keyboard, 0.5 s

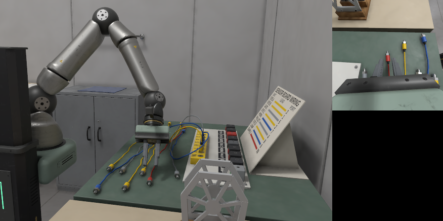R -40 354 872, -2 78 -62, -100 0 4, 24. Base. Camera 413, 1 21 98, 100 -3 0

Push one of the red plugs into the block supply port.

> f31 s18 k10 j1
